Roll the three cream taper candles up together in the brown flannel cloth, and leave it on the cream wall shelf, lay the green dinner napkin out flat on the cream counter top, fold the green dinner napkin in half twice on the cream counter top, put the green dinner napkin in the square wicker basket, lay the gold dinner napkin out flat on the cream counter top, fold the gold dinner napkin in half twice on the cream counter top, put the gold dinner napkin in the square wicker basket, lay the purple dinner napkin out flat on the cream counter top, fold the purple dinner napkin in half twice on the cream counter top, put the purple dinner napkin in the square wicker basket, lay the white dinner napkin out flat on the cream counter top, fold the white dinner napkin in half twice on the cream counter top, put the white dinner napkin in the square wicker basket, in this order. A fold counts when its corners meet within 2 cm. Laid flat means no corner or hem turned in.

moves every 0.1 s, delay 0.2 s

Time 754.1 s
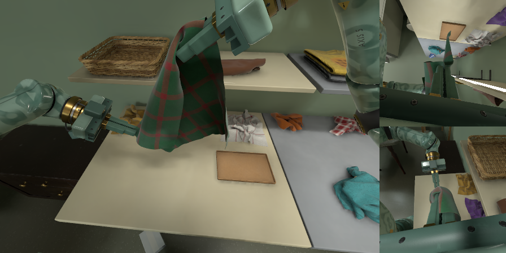C546 R492527319426563522509476597002e583545297 L458582321587549497509490599002e365559268 E506546

R496495499501500499500 L501504499499500497532
R496496500 L501503499500500498500
R496497500500500500500 L500503499500500498500
R497497500 L498504499499500497500
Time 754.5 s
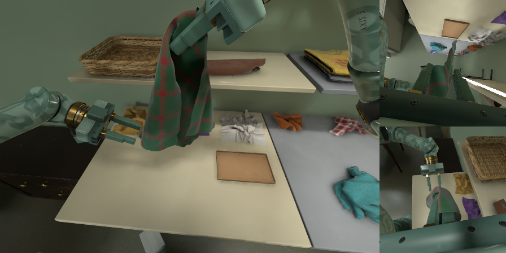C546 R490524319428565525509474596002e581540297 L459585321589545495510492599040e365561267 E506546

R497497500 L495506499499500496500
R497497499 L491508499498500495500e498499495
R497497499 L487509500498501494503e497497494
R497497500 L483511499498501494500e498501493
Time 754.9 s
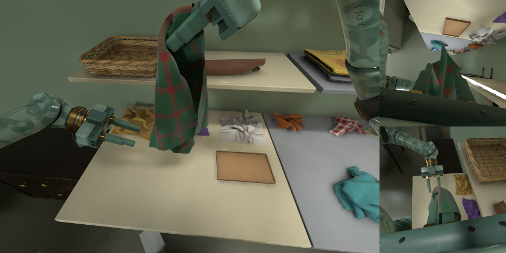C546 R489523319428565524510474596002e579538298 L457587321591540494510493599040e365562266 E506546

R497497500 L482512499498500494500e500511490
R497498500 L480512499497500494500e503524487
R498498499 L479512499497501494500e508534486
R498498499 L479512499498500494500e511538485
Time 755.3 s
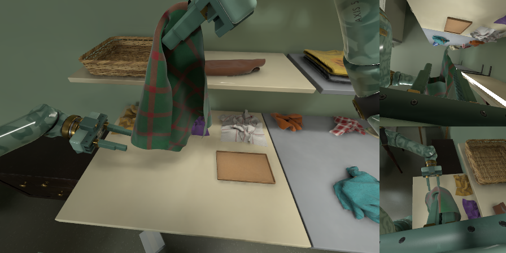C546 R487522319428565525510474596002e578538298 L450592321595531492510495599043e364564263 E506546

R498498500 L480511499498500495500e514537487
L483510498497500495500e517536490
R499499500 L486508499498501495503e519533493
L490506499498501496500e519529496
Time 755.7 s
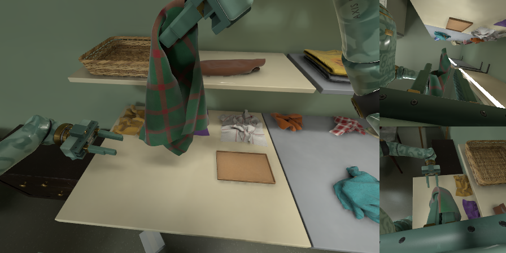C546 R486522320428565524510474596002e577537299 L441597321597523491510498600043e368579257 E506546

L494503499498500497500e517523498
L498501500e510513500
L500500500
hold
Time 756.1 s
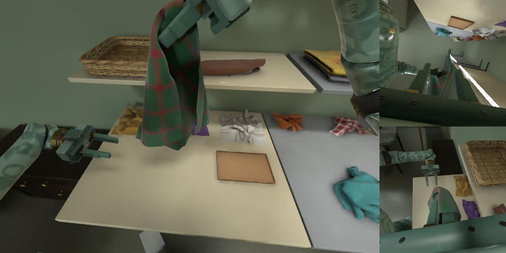C546 R486522320428565524510474596002e577537299 L437599321598517491509500600046e376591254 E506546

hold
R500499499
hold
hold
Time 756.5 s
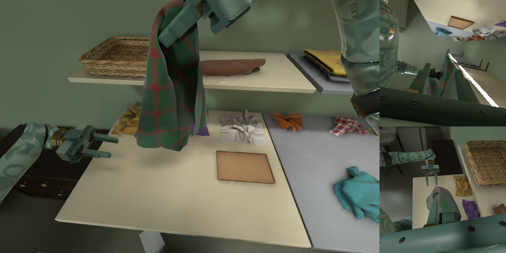C546 R486522320428565524510474596002e577537299 L437599321598517490510500600046e376592254 E506546

hold
hold
hold
hold
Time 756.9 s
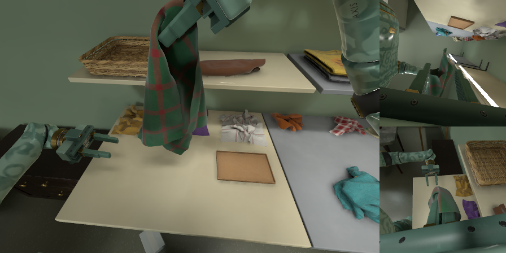C546 R486522320428565524510474596002e577537299 L437599321598517490510500600046e376592254 E506546

hold
hold
hold
hold
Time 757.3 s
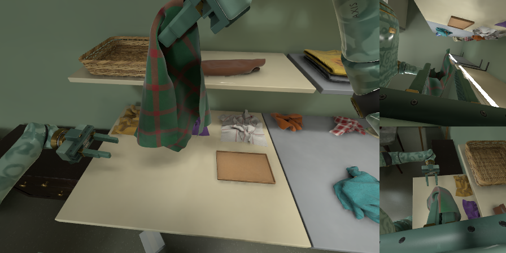C546 R486522320428565524510474596002e577537299 L437599321598517490510500600046e376592254 E506546

hold
hold
hold
hold
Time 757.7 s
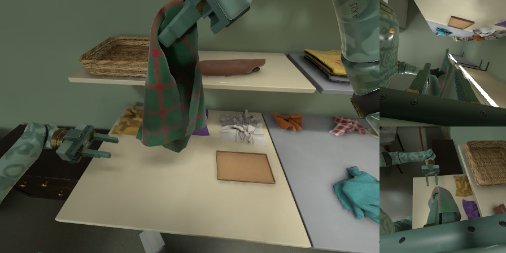C546 R486522320428565524510474596002e577537299 L437599321598517490510500600046e376592254 E506546

hold
hold
hold
hold
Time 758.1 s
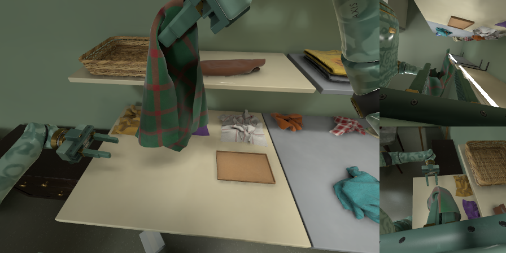C546 R486522320428565524510474596002e577537299 L437599321598517490510500600046e376592254 E506546

hold
hold
hold
hold
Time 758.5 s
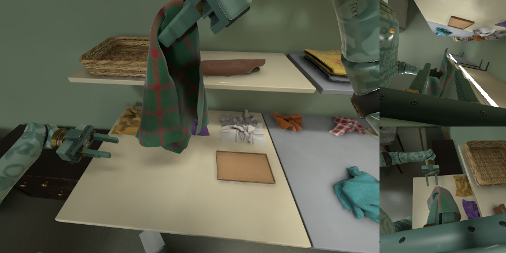C546 R486522320428565524510474596002e577537299 L437599321598517490510500600046e376592254 E506546

hold
hold
hold
hold
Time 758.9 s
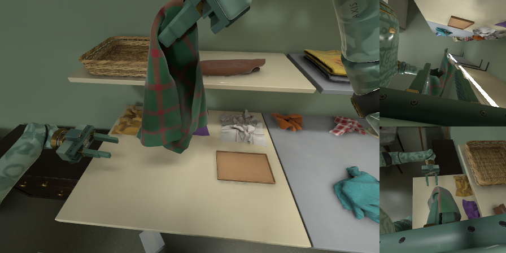C546 R486522320428565524510474596002e577537299 L437599321598517490510500600046e376592254 E506546

hold
hold
hold
hold
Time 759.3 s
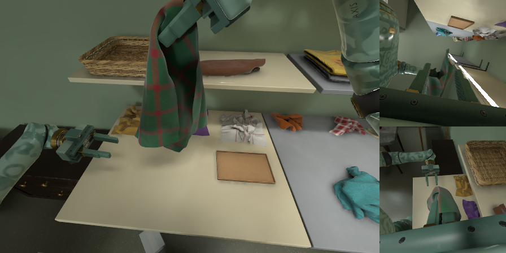C546 R486522320428565524510474596002e577537299 L437599321598517490510500600046e376592254 E506546

hold
hold
hold
hold
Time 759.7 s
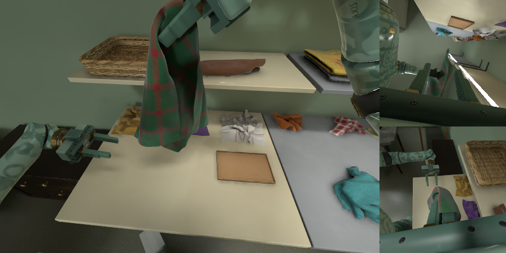C546 R486522320428565524510474596002e577537299 L437599321598517490510500600046e376592254 E506546

hold
hold
hold
hold
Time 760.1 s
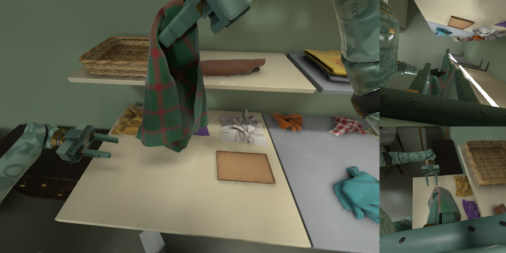C546 R486522320428565524510474596002e577537299 L437599321598517490510500600046e376592254 E506546

R500500500500503500500 L501500499
R500500501500505500500 L501500499500499499500
R501501501500507500500 L502500499
R501502501501508500500 L503501498500499499500
R501502502501509500500 L505502498500498498500
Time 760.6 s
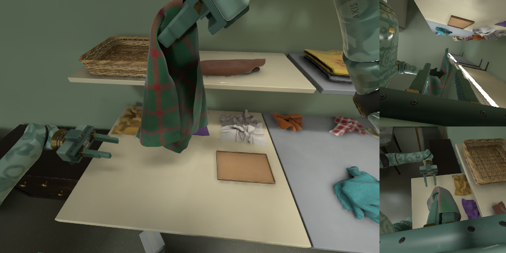C546 R486522320429565528514475596002e577536298 L437599321598517491509500600046e376592254 E506546

R500503503500509500500 L505502498500498498500
R500504503500510500500 L506502498500498499500
R500504503500511500500 L507503497500498499500
R500504503500511500500 L508503497500498498500
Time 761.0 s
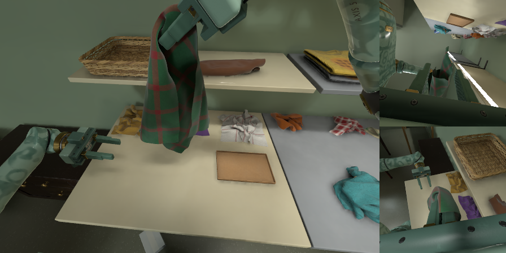C546 R486523321433565537527474593002e578534298 L439600320599514494507500600046e378594252 E506546

R501505503500511500500 L508503497500497498500
R501505503500512500500 L508503497500497498500
R501505503500512500500e497494500 L508503497500498498500
R500505503500512500500 L508503496500498498500
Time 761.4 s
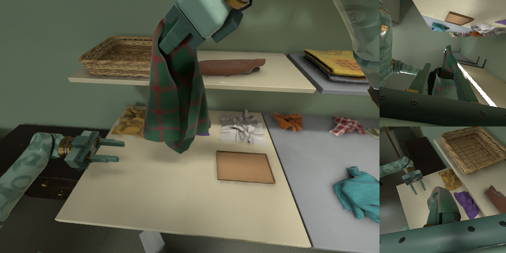C546 R486525323441564548542474587002e579531297 L442602319599512497503500600046e380597249 E506546

R500505504500512500500 L508503496500497498500
R501505503501512500500 L508503497500497498500
R501505502501512499500 L508504497500498498500
R501505502500511499500 L507503497500498498500
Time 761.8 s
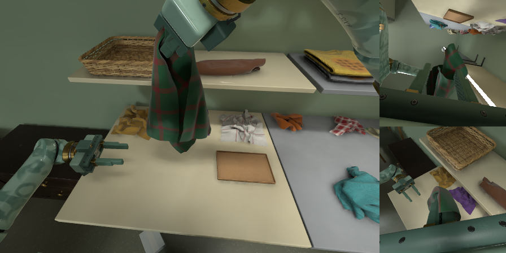C546 R487528325450565558557475578002e577527297 L446603317600509501499500600046e382600245 E506546

R501504503500510500500 L507503497500498499500
R501504503500510500500 L506503497500498499500
R501504502500510500500 L506502498500498498500
R501502501500509500500 L505501498
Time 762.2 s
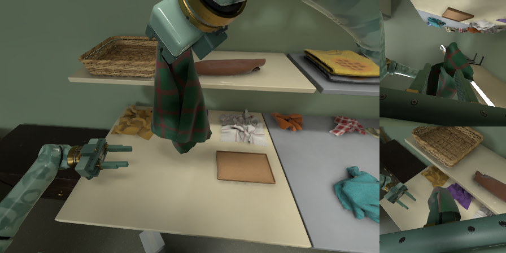C546 R487530326460564565569474567002e575522296 L449605316600507504496500600046e385603243 E506546

R501502501500508500500 L504501498500499499500
R501501501500507500500 L502501499500498499500
R502501501500506500500 L501500499
R501500500500504500500
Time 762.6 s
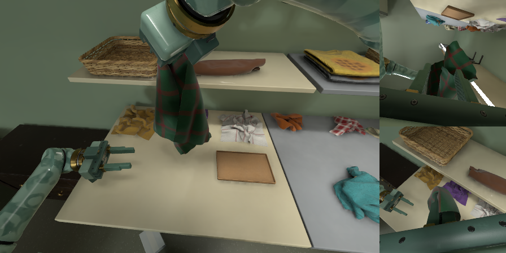C546 R487531327469565570577474558002e573517296 L451605315600504506494501600046e387604241 E506546

L501500500
hold
hold
hold
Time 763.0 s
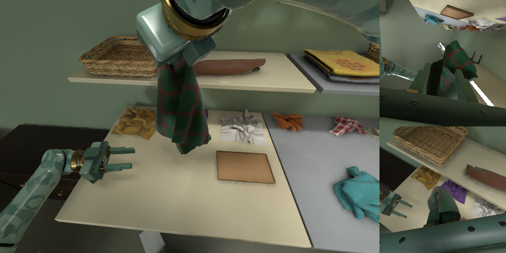C546 R487532327473565571580474554002e572515295 L451606315600504507493501600046e387605240 E506546

hold
hold
hold
hold
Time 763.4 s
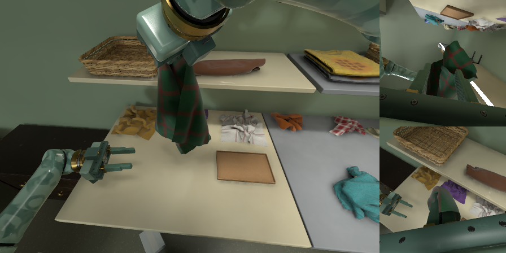C546 R487532327472565571580474554002e572515295 L451606315600504507493501600046e387605240 E506546

hold
hold
hold
hold
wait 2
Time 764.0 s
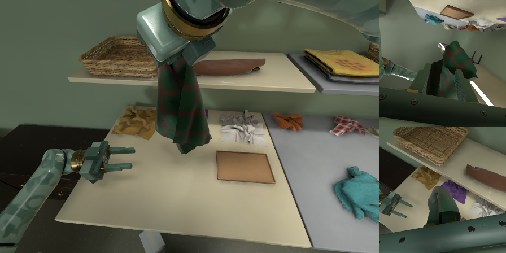C546 R487532327472565571580474554002e572515295 L451606315600504507493501600046e387605240 E506546

hold
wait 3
L501495499500500499500
L503491498500500499497
L506485497
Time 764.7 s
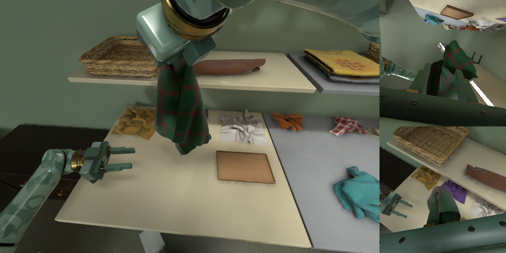C546 R487532327472565571580474554002e572515295 L451606315600504507493501600046e387605240 E506546

L509479496500501499500
L511474496
L513471496500501499500
L515470495501501499500
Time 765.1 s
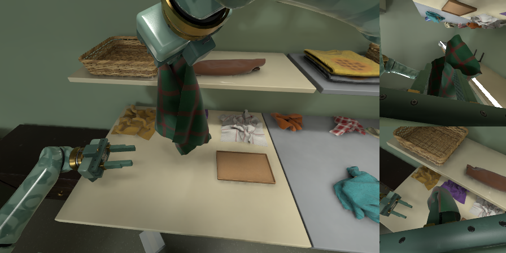C546 R487532327472565571580474554002e572515295 L454600314600503507493501600043e387604240 E506546

L516470494501501498500
L516472495500501498500
L516476496500501499500
L516481496500501499500
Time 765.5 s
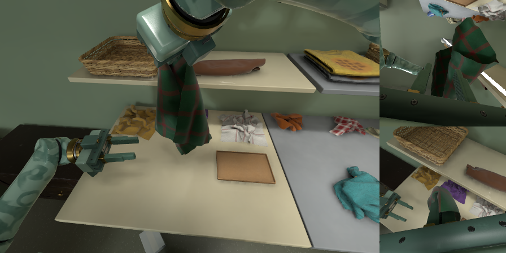C546 R487532327472565571580474554002e572515295 L460587312600501505495500600043e385603242 E506546

L516486497
L518491498
L520494499
L520496500
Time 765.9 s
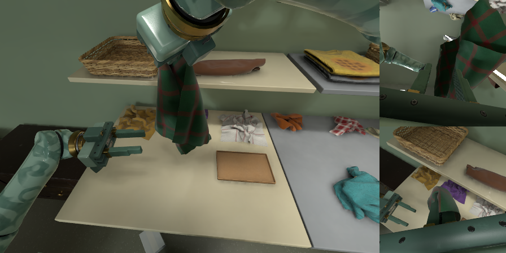C546 R487532327473565571580474554002e572515295 L467579311600500504496500600043e386603246 E506546

L520497501
L516499501e512506507
L511499501
L506499500
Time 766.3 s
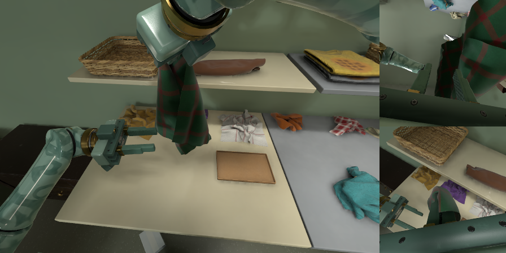C546 R487532327473565571580474554002e572515295 L476577311600500504496500600043e389605250 E506546

hold
hold
hold
hold
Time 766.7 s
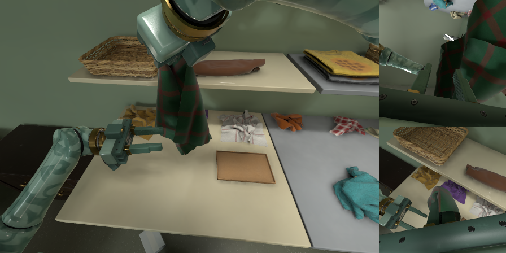C546 R487532327472565571580474554002e572515295 L479577311600500504496500600043e392607252 E506546

L504500499500500500497
L509501499500500500494
L514501499
L518501499
L520501499
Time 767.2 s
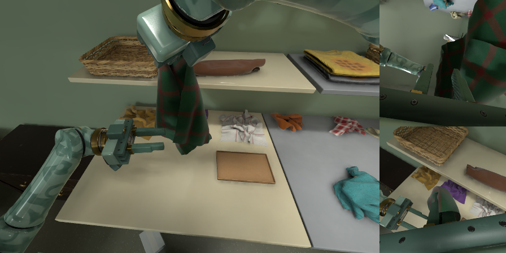C546 R487532327473565571580474554002e572515295 L481577311600500504496500600037e393607252 E506546

L520501499500500500495
L516501499
L511500499
L505500500
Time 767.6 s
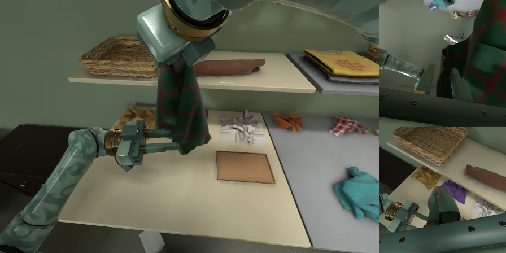C546 R487532327473565571580474554002e572515295 L489578311600500504496500600032e398609255 E506546

hold
hold
L500499499500500500492
hold
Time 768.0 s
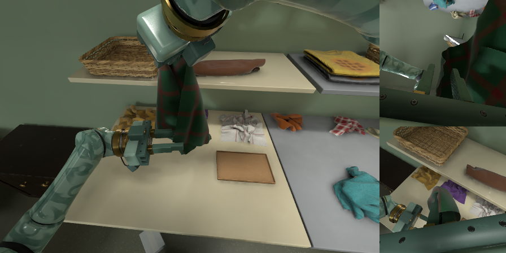C546 R487532327472565571580474554002e572515295 L492578311600500504496500600032e400610256 E506546

hold
hold
L500500500500500500492
hold
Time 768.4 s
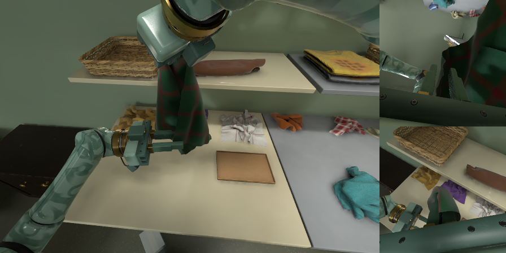C546 R487532327472565571580474554002e572515295 L492578311600500504496501600024e400610256 E506546

hold
L500499499500500500493
hold
hold
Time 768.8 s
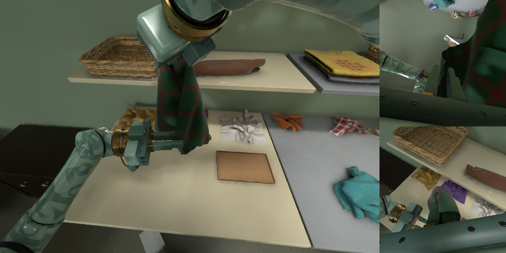C546 R487532327472565571580474554002e572515295 L492578311600500504496501600016e400610256 E506546

L500500500500500500492
hold
hold
hold
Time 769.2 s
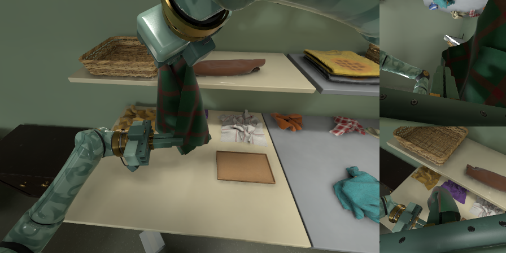C546 R487532327472565571580474554002e572515295 L492578311600500504496501600002e400610256 E506546

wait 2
R501500499500499500500 L497500498501500501500
R501501499500497500500 L494500497501501503500
R502501499499496500500 L490499496501501504500
R504502499499495499500 L486499495501501504500
R505503498500495499500e508514503 L482499494501501504500
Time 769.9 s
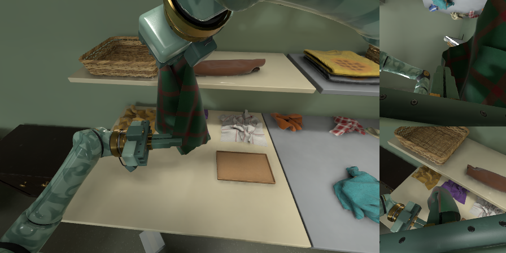C546 R488532327471565571579474556002e572516295 L490578310600502504496500600002e398609256 E506546

R505503498500495500500e508513502 L479498494502501505500
R506504499499494499500e509512501 L478498495502501505500
R506504499499494499500 L478498495501501505500
R506503499499494499500 L479498496501501505500
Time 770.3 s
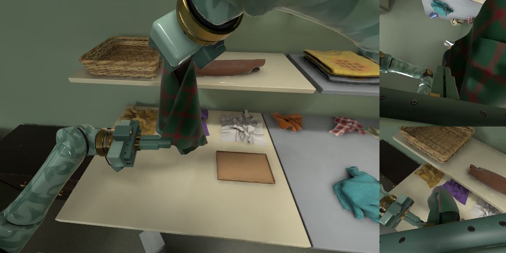C546 R489533326466565568574474562002e576521296 L483578308600509503497497600002e390605254 E506546

R507503499499494499500 L481498498502501506500
R507504498499494499500 L482498500502501508500
R508504499499493499500 L483498502502501509500
R508504499499493498500 L482497504502501510500
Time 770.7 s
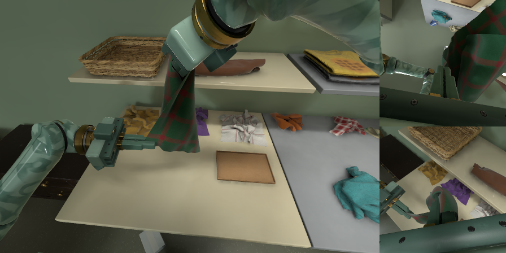C546 R492536326461567563568474569002e580526296 L474576307599516502499495600002e382598253 E506546

R509504499499493497500 L482497506502500511500e485480508
R510504499499493497500 L482496506502500511500
R510504499499493498500 L482494507502500511500
R511504500499493498500 L481494508502501512500
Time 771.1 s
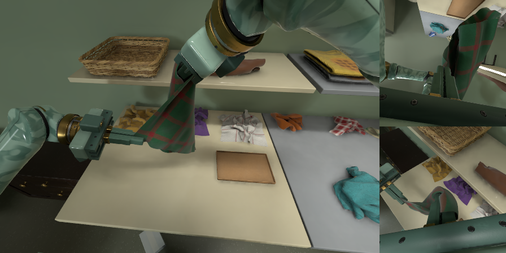C546 R494539325456569558560474576002e583531296 L467574309595530502500493600002e375589256 E506546

R512504500499492497500 L481494509502501512500
R512503500499492497500 L482494509503500512500
R512503500499493497500 L482494509503500513500
R513503500500493497500 L483495508502500513500
